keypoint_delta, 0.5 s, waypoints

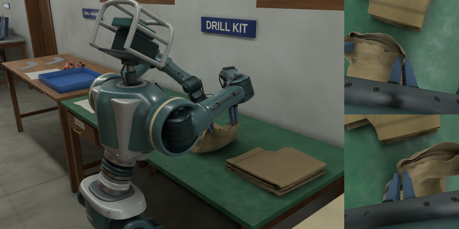R 253 575 1430, 9 97 -23, -81 -6 -58, 7. L 142 576 1347, 37 93 -2, -74 28 -62, 6. Base. Camera 1519, -1 35 94, 100 4 0

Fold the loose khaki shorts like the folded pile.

R500500500496500497504500503 L500500500497501497503499503 B500516500
